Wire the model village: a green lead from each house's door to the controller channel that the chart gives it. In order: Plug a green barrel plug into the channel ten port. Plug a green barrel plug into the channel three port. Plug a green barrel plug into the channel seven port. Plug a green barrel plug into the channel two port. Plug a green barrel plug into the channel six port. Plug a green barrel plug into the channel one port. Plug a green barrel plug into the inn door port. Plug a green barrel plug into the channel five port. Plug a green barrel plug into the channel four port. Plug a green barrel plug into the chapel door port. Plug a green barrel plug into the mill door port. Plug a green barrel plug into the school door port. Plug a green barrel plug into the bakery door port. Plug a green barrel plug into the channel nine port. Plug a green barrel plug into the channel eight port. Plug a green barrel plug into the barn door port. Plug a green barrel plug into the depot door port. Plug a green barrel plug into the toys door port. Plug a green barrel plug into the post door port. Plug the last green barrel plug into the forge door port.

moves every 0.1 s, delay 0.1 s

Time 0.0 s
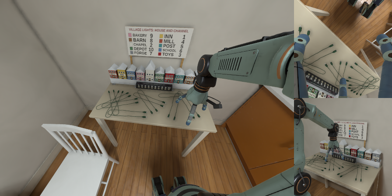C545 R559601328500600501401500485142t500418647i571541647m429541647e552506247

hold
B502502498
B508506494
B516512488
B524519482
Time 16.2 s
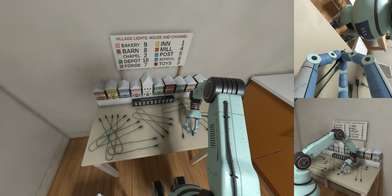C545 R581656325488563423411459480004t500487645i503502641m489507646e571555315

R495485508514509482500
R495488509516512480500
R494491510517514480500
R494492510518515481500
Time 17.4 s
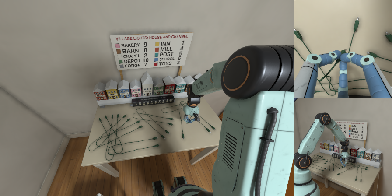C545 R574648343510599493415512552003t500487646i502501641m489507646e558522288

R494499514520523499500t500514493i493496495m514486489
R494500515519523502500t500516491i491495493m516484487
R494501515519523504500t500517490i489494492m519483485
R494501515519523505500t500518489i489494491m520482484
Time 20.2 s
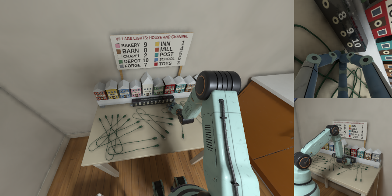C545 R559664390490549587583456535002t500487646i501500640m489506646e560549313

R501497508
R500497510499501500500
R500498510499501500500
R499499509
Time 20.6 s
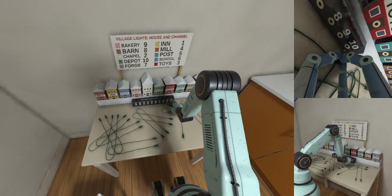C545 R559664394491550586584457534002t500487646i501500640m489506646e560549313

R499500508
R499501507
R499500507
R499500508t500515492i496498497m513484489
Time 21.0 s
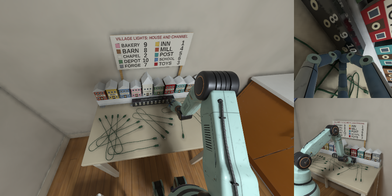C545 R559664397491551586584457534002t500487646i501500640m488506646e559550314

R499501509t500517491i494496495m515483487
R499501509t500519489i492495494m518482485
R499501510m519482484
Ri492495494
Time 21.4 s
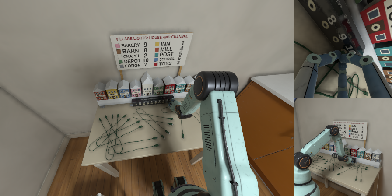C545 R558663399491551586584457534001t500487646i500499639m488505645e559550315

hold
Ri490495492m523488484
hold
Rt500515492i492496494m519490488
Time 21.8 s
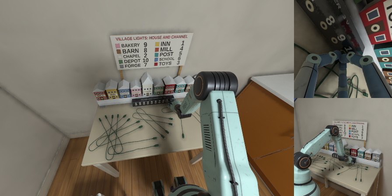C545 R558664399491551586584457534001t500487645i500500639m489507645e559551315

R499501503t500505498i497498498m507495496
R499500501t500499500i501500500m498499500
R499500500t500496500i503501500m496500500
R499500499t500495500i504502501m496500500
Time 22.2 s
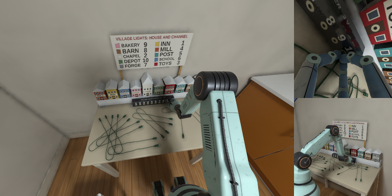C545 R558663399491551586584457534004t500485646i501500639m487508646e559550314

Rm497500500
R500500499t500499500
R500495494499500500500
R500489488498500499500
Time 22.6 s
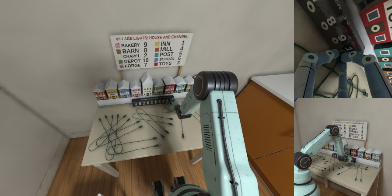C545 R558663397491551586584457534011t500482646i504502640m484508646e559549313

R499482481497497494500
R497478475494493488500t500499501i506503503
R495480476492488482500t500498501i509505505m499501501
R493484479490484477500i510506505
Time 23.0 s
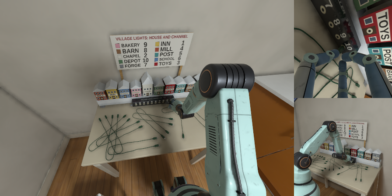C545 R557655388492559580571447546014t500482646i509504642m484508646e557537305

R493487482490482476500i508505503m499502500
R492489483490480476500t500499500i505503502
R492491484489479477500i503502501
R492491486489479478500
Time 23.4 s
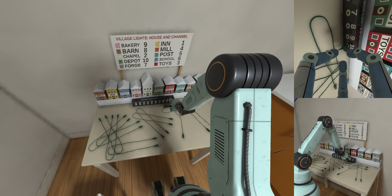C545 R554650380494572569532436570022t500480646i516509646m483510646e554528295

R491492487489478479500
R491493487490478480500
R491494487489476481500
R491495488489476482500
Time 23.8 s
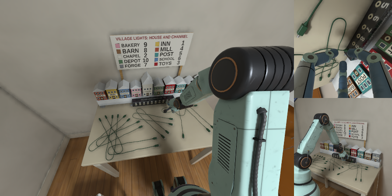C545 R550647373497583555486445582023t500480646i517509646m483510646e552523289

R491496489489476483500
R490496489488475483500
R490497489487474484500
R490497489487474486500
